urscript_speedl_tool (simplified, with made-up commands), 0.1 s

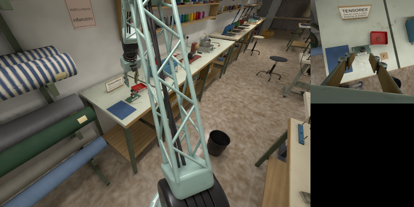R -189 535 940, -10 95 30, 84 -8 54, 60. Camera 1607, 0 62 78, 100 0 0

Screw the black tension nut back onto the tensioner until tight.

speedl(in_tool([0.001, 0.001, 0.001, 0.00, 0.00, 0.00]), a=5)
rq_move(167)
